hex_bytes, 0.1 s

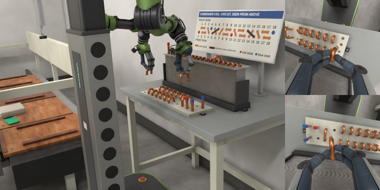R 182 346 1467, 0 100 1, -67 -1 74, 8, tips 0 -13 145, 12 12 147, -12 12 147. L 10 370 1715, 19 95 -26, -54 32 78, 7, tips 0 12 145, 12 -12 146, -12 -12 146. Base. Camera 522, -2 29 96, 100 7 0

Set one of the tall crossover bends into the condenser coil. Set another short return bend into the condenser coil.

79B7AE7137FB80670CFFF80080080080080080080080080076B78573D80C7C37A1FFF800800800800800800800800800800800800
